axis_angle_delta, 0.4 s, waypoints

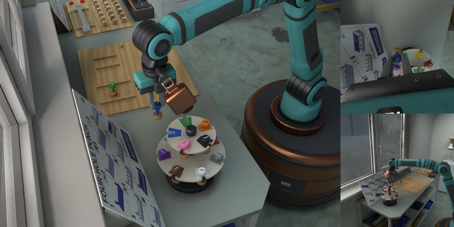R 827 203 217, 0 -1 -100, -100 -8 0, 22. Camera 1050 970 956, -23 -68 -70, -94 35 -2

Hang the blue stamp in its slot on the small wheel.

position: 2.4 8.8 0.0; rotation: 0.95 -0.26 0.16 0.3; gripper: 0.0
